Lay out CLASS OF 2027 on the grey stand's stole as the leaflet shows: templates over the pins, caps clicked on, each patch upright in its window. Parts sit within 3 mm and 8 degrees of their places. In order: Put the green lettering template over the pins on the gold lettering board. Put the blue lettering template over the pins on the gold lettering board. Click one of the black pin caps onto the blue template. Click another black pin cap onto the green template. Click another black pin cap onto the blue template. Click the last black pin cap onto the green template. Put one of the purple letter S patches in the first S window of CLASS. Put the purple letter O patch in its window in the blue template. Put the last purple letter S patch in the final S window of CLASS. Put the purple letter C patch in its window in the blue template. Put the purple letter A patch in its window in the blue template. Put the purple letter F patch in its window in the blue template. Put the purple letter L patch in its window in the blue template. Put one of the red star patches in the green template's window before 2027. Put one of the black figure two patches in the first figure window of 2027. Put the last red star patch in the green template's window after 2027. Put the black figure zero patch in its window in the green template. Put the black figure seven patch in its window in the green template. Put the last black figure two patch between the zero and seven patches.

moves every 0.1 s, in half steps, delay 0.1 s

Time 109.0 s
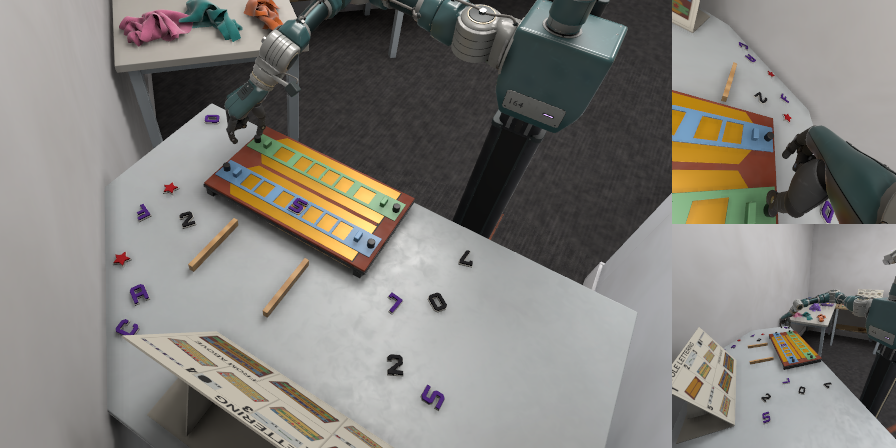C553 R455710474500600500412500453032t515514625i515579625m506543574r490540566l478539560e526647552

R439498582499530502500
R437498580500530500500
R437498580502530501500
R439504580502530501500
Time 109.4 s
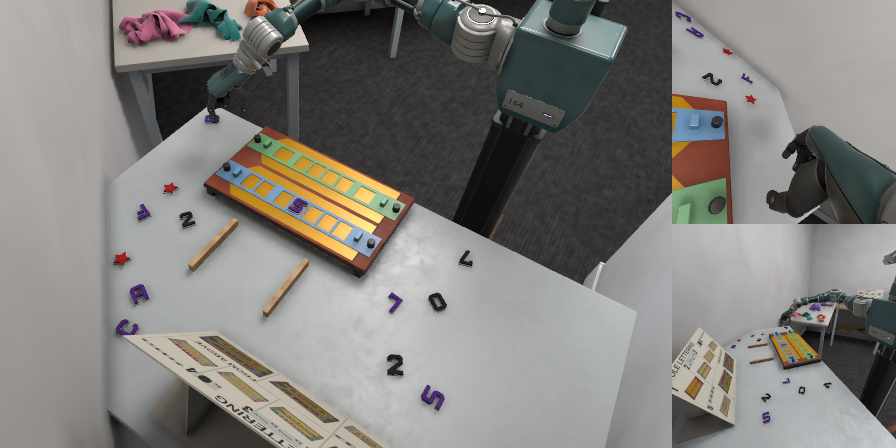C553 R443709490500600500404500471032t515514625i515579625m506543574r490540566l478539560e527646553

R443512577499528502500
R452532563499522502500
R464552547502516501500
R482552526
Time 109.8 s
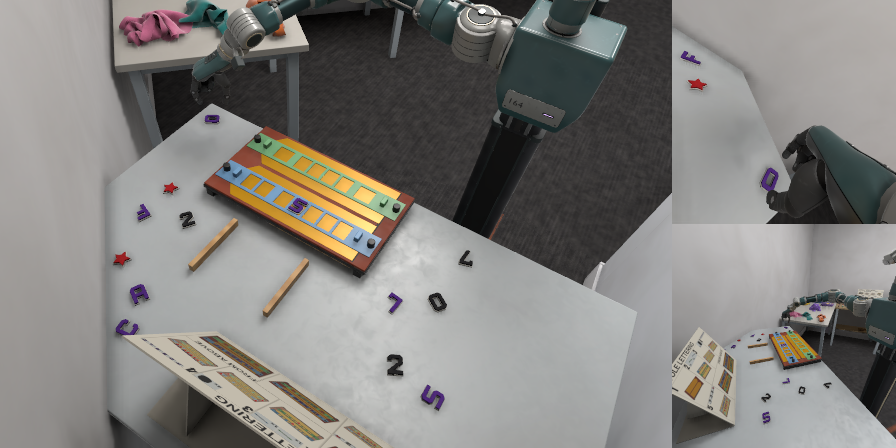C553 R429715507500600500400500492032t515514625i515579625m506543574r490540566l478539560e524647550

R495540509
R504520501
hold
hold
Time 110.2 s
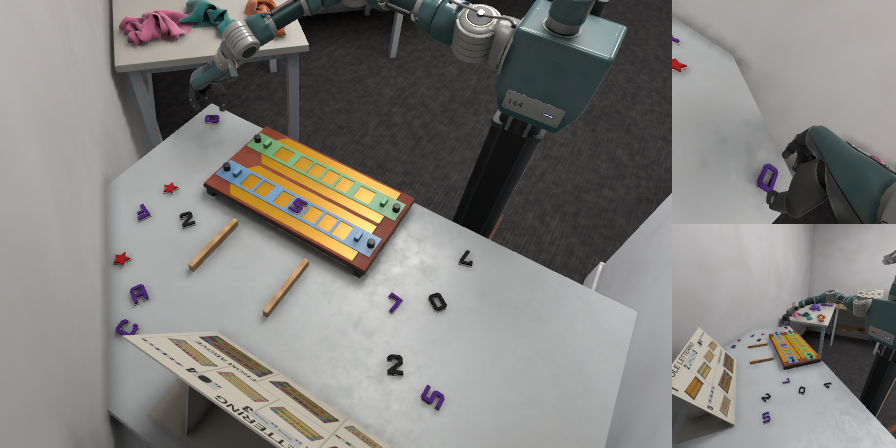C553 R428722509500600500400500494032t515514625i515579625m506543574r490540566l478539560e523647548

hold
R503510499499502502500
R503522499
R503528499
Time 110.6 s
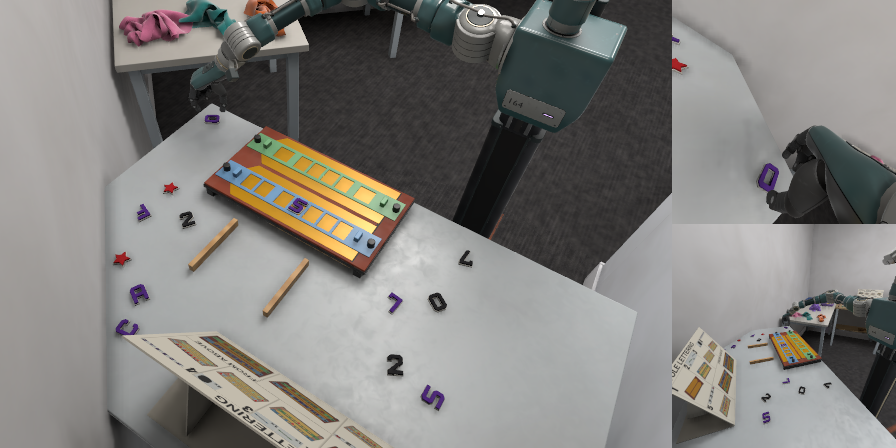C553 R428724509499600500400499495032t515514625i515579625m506543574r490540566l478539560e522648548

R504526499
R504522499
R504514499
R504506499
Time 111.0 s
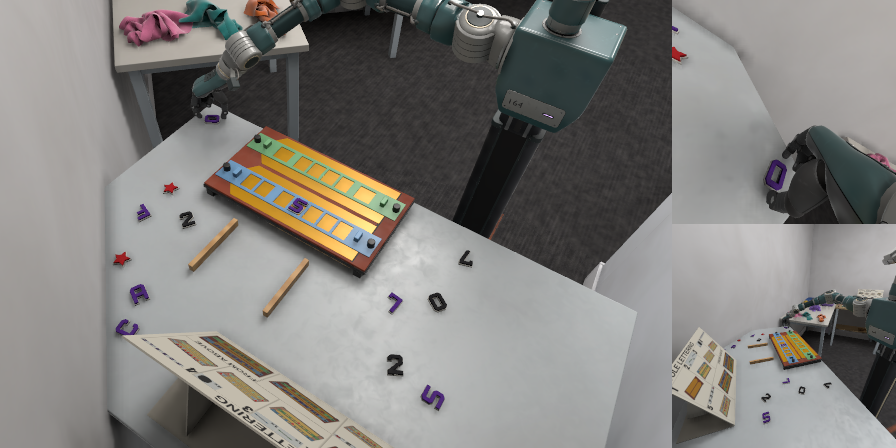C553 R428729509499600500400499495032t515514625i515579625m506543574r490540566l478539560e521648546

hold
hold
Rt500506500i500494500
Rt500511500i500490500
Rt500505499i500496500
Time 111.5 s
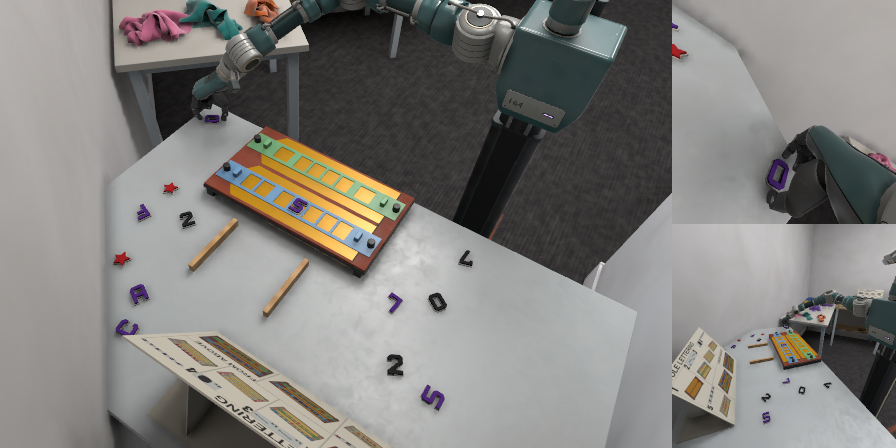C553 R428730509499600500400499495030t515515625i515577625m506543574r490540566l478539560e521648546

Rt501508499i501493499m500500497r500500498l501501498
Rt501511498i501489498r500500497
Ri501489498m500500497r500500497l501501497
Rt501512498i501488498m500500497r500500497
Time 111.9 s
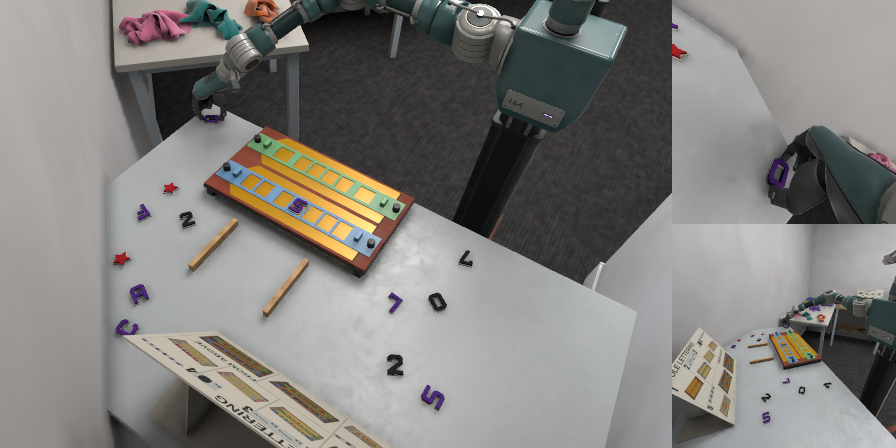C553 R428730509499600500400499495023t515520625i515573625m506543572r490540564l479540558e521648546

Rm500500497r500500497l500500498
Rm500500497r500500497l500500498
Rm500500497r500500497l500500498
hold
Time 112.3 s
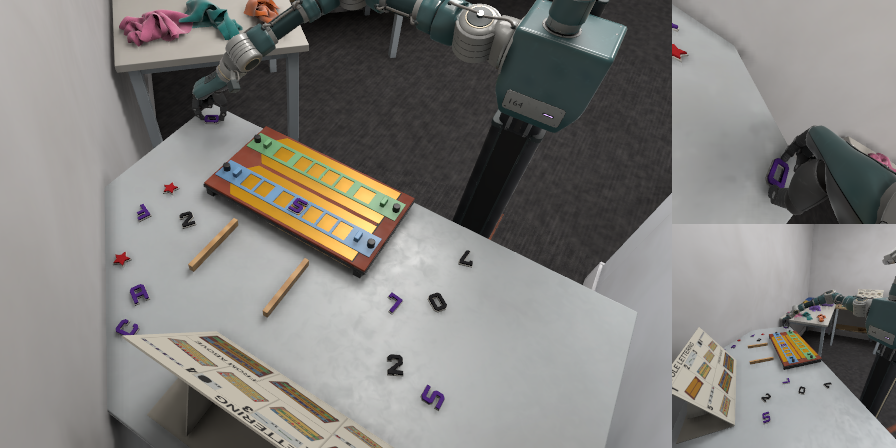C553 R428730509499600500400499495023t515520625i515573625m506543568r490540560l479540555e521648546

R504494499m500500497r500501497l500501498
R504484499
R503472499
R502464501m500501498r499501499l500501498
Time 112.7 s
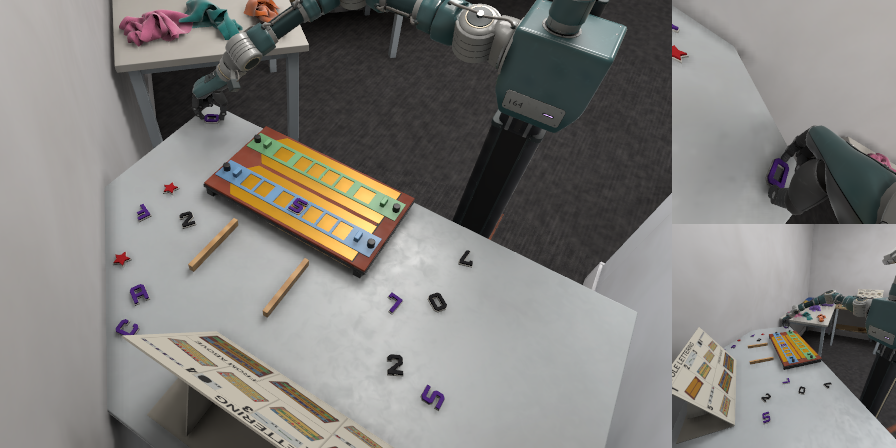C553 R428728509499600500400499495023t515520625i515572625m506544564r490541557l478541553e522648547

R506448494500498500500
R514428484500492500500
R528426463500480500500r500502499
R543442439500470500500
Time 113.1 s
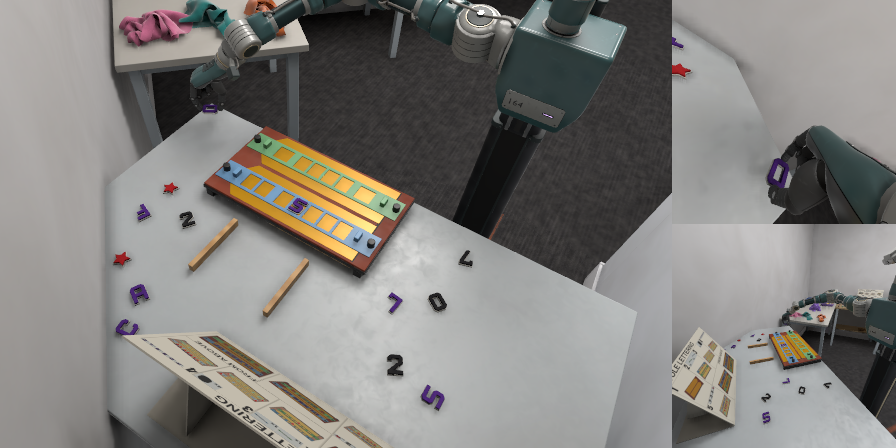C553 R429716506499600500400499491023t515520625i515572625m506545563r490542556l478542551e525646551

R555466418500462500500
R560486411500460500500
R560498409500462500500
R561500407498462499500
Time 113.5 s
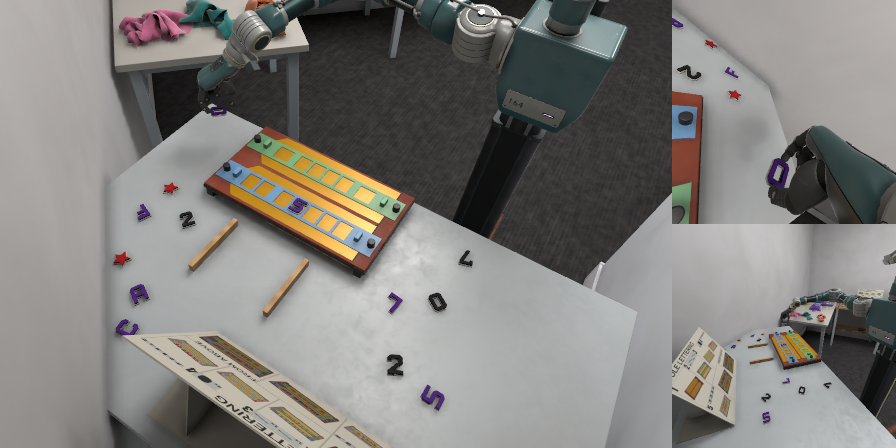C553 R440710489499600500407499464023t515520625i515572625m506545563r490543556l478542551e525645552

R560500409499460497500
R560498411500460500500
R560498409500462500500
R561498407500462500500
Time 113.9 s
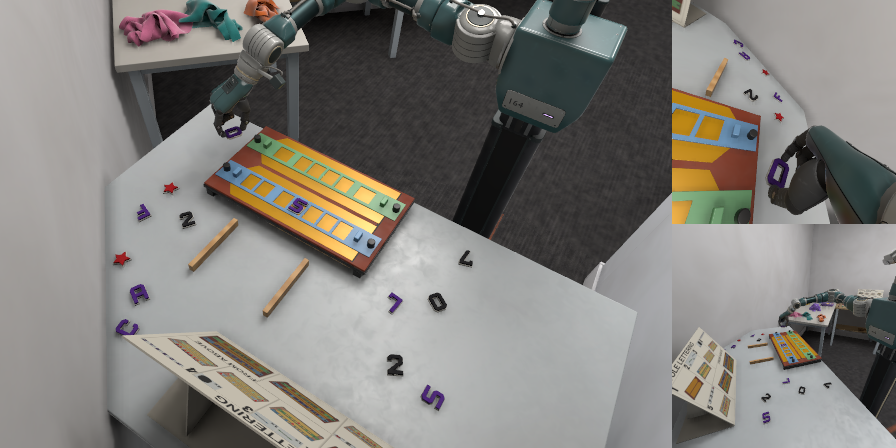C553 R451710472499600500419499442023t515520625i515572625m506545563r490543556l478542551e523646549

R560498409498462499500
R560498409498462499500
R559504413500466500500
R557514418500474500500
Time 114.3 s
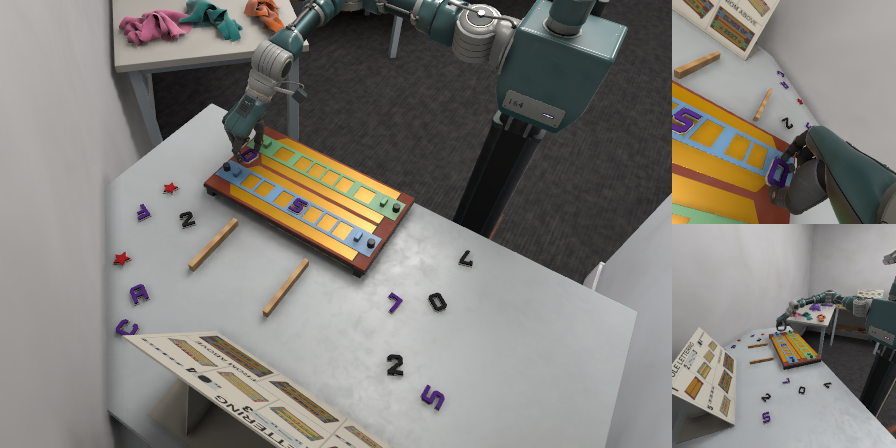C553 R465710450499600500441499419023t515520625i515572625m506545563r490543556l478542551e517649540

R544522437500486500500
R525528465
R513524488
R506512500498500499500
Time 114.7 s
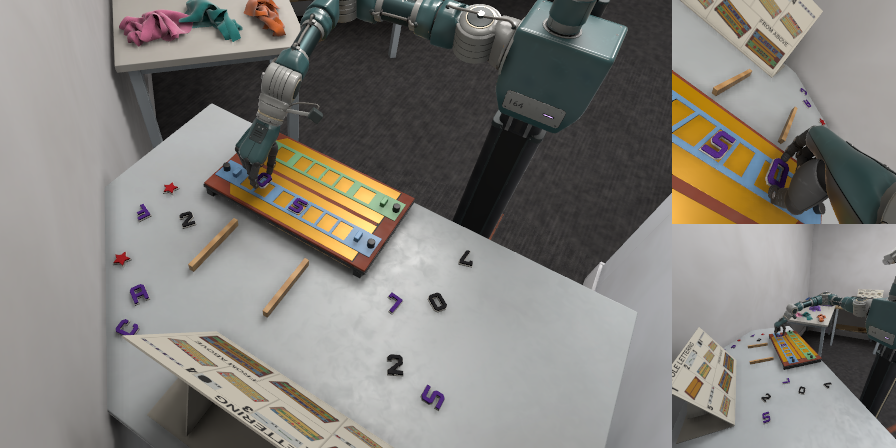C553 R472715438499600500449500414023t515520625i515572625m506545563r490543556l478542551e515651535

R504502501
Rt500512498i502488498m500501500
hold
R502502501
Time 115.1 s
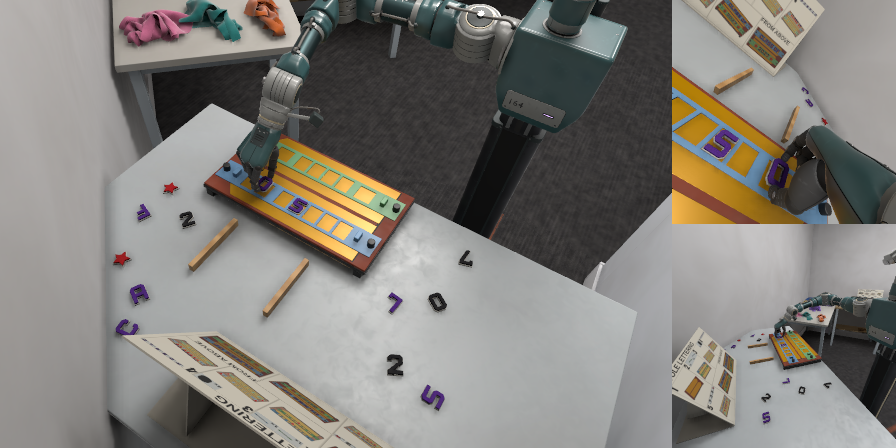C553 R472716438500600499449499414023t515520625i515572625m506545563r490543556l478542551e515651535

R503510503502498501500
R503514503
R502514501
R502510501
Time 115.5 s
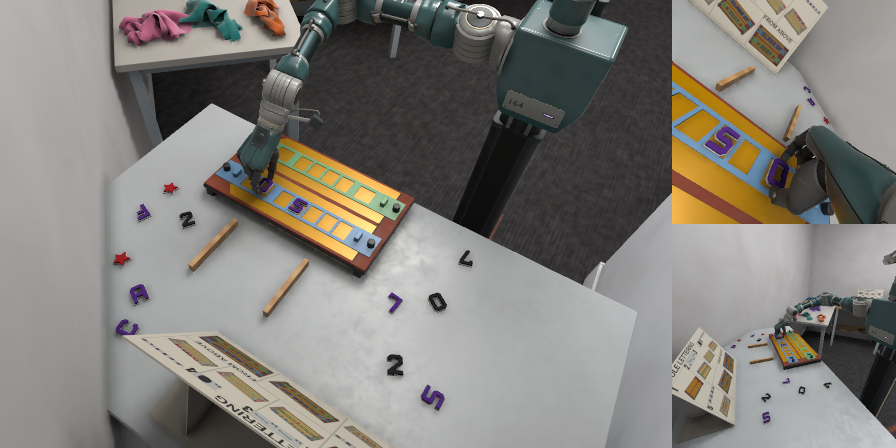C553 R472718439500600500449500414023t514520625i516572626m506545563r490543556l478542551e514652535

hold
R504500501
hold
hold
R502498501500504500500
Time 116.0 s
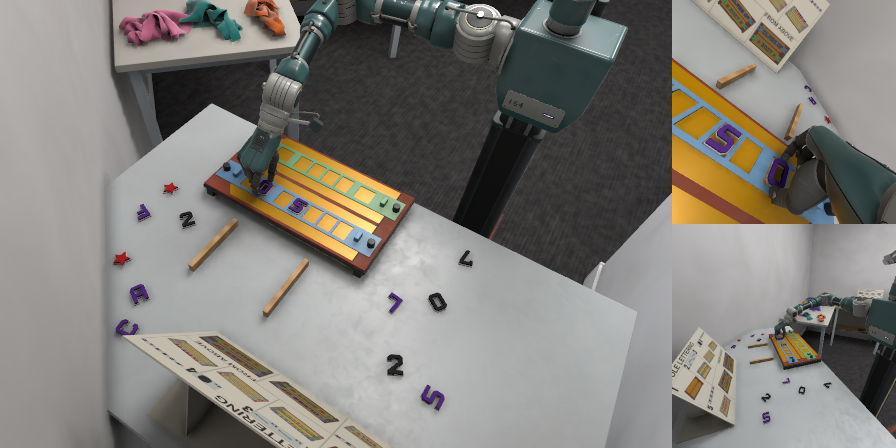C553 R472720439500600500449500414023t514520625i516572626m506545563r490543556l478542551e514652534

R504496501500508500500
R504498501
R504500501500502500500
hold
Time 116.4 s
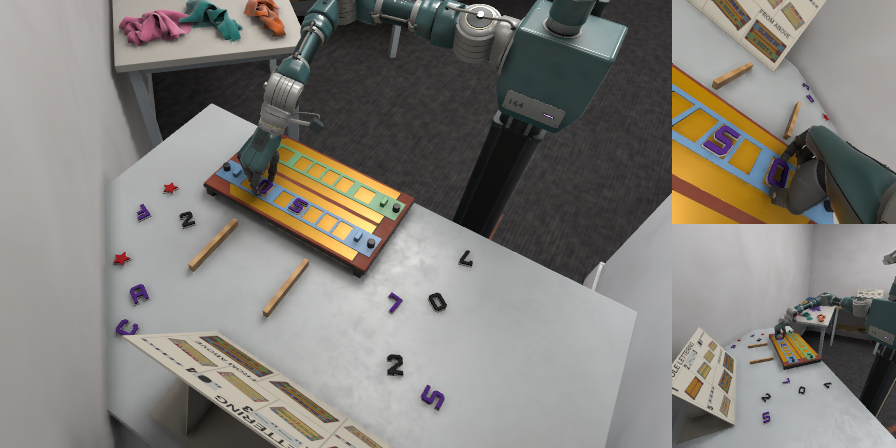C553 R472720439500600500446500416023t514520625i516572626m506545563r490543556l478542551e514652534

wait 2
Rt501506499i500494499
Rt500501500i500499500
Rt500499500i500501500
Rt500498500i501502500
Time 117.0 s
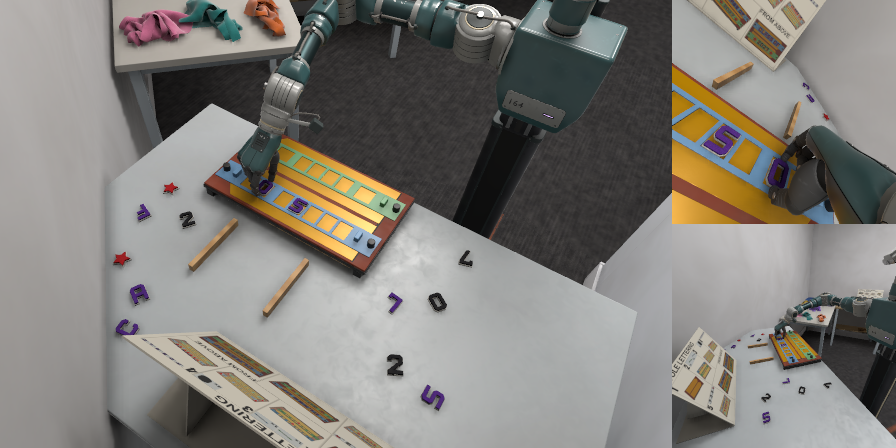C553 R472720439500600500446500416025t514519625i515573626m506545563r490543556l478542551e514652534

Rt500498500i500502500
Rt500497500i500502500
Rt500496500i499504500m500499504r500498504l500499503
Rm500498507r500499503
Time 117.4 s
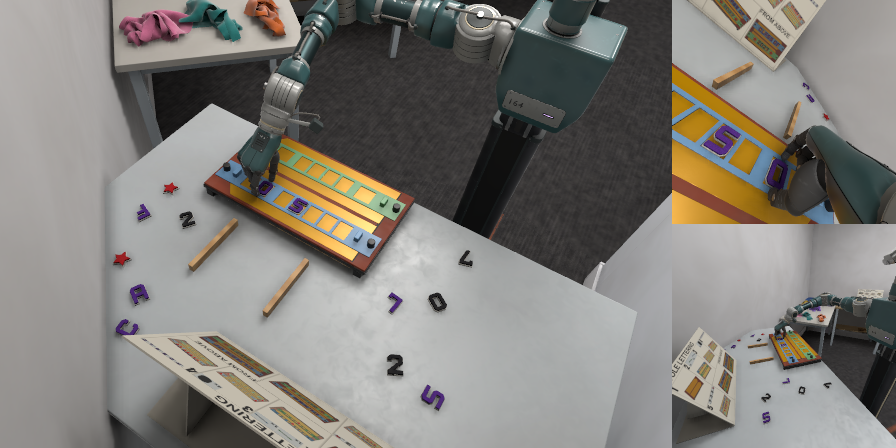C553 R472720439500600500446500416028t514517625i516576626m506545563r490543556l478542551e514652534

Rt501498500m500498507r500498506l501498506
Rm500500506r500499504l500499503
Rm500500504r500500504l500500503
Rm500500503r500500502l500500502
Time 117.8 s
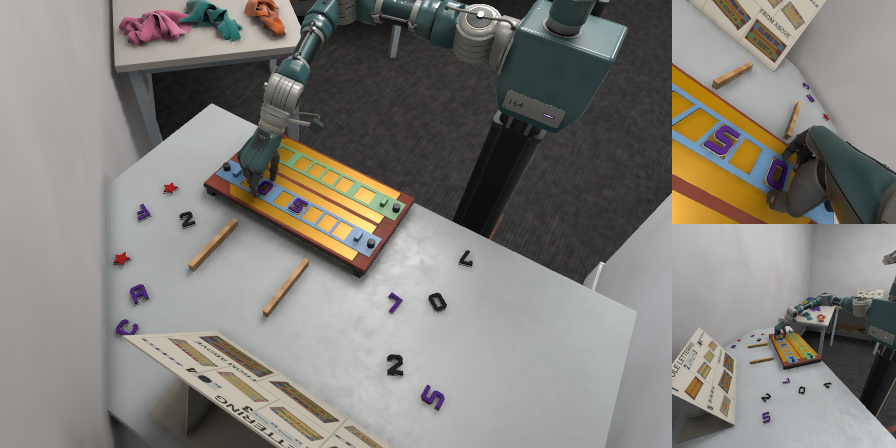C553 R472720439500600500446500416032t515514625i515579626m506543571r490541562l478540556e514652534

Rr500500502
Rr500500502l501500501
Rr500500502l501500501
R502494501r500499501
R502484501r500499501l500499501
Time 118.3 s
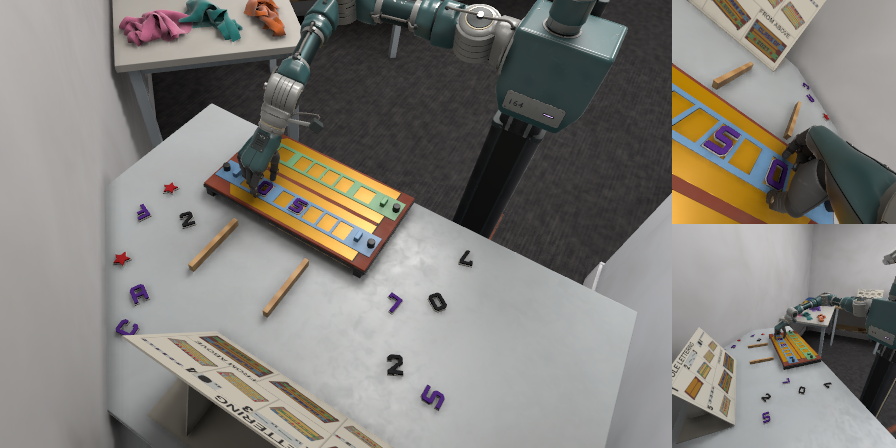C553 R472720439500600500446500416032t515514625i515579626m506543574r490541566l479540559e514652534

R504474501t500501500
R504468501
R504464501
R503462499
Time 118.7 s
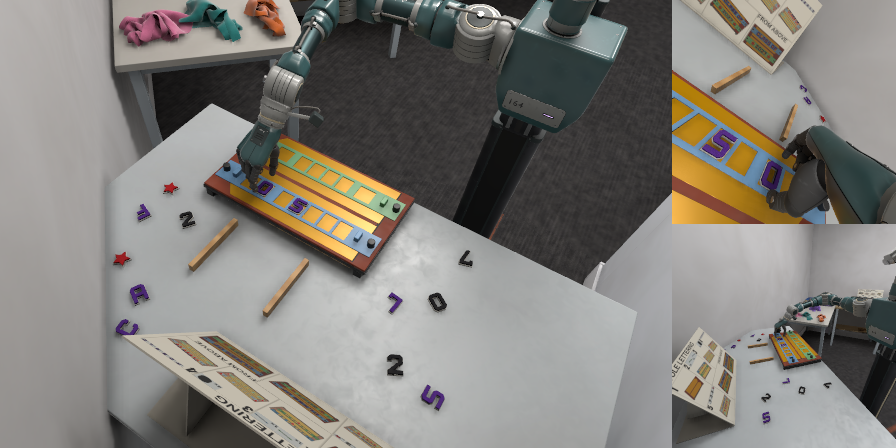C553 R472714439500600500446500416031t515515625i515579626m506543574r490540566l478539560e515651535

R504472499
R504486501
hold
R502498501
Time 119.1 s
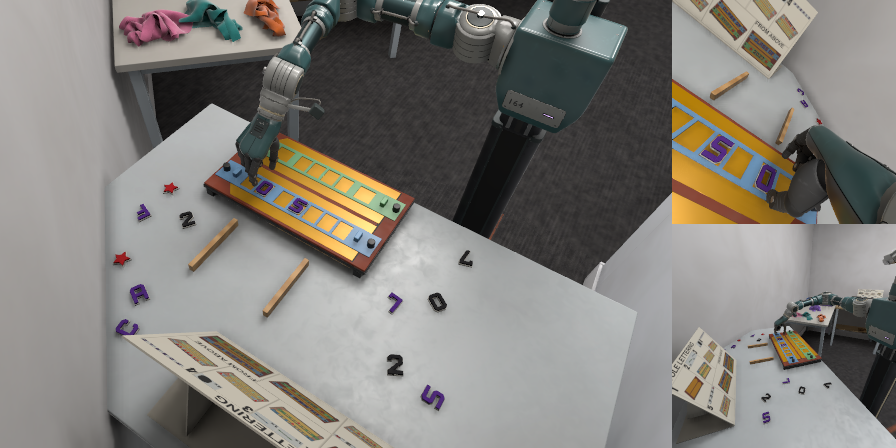C553 R472710439500600500446500416031t515515625i515579626m506543574r490540566l478539560e515650536

hold
B501498504
B504494516
B509487534
B514481551
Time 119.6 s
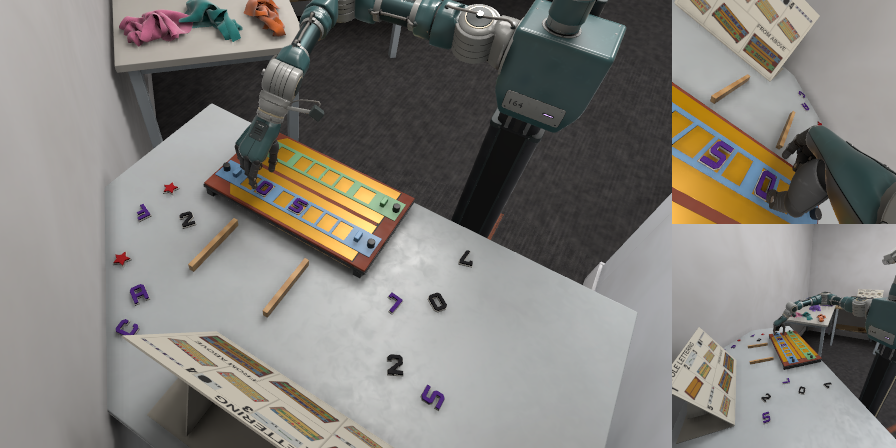C553 R472709432500600500450500413031t515515625i515579626m506543574r490540566l478539560e510651530

B518477562
B519476566
B518477565
B516479559
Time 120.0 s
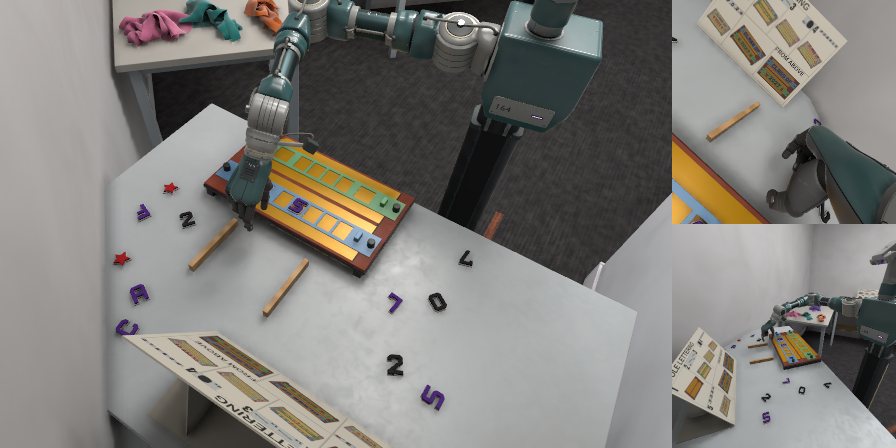C553 R473710399500600500468500405031t515515625i515579626m506543574r490540566l478539560e492651504

B513483548
B509488532
B504495514
hold
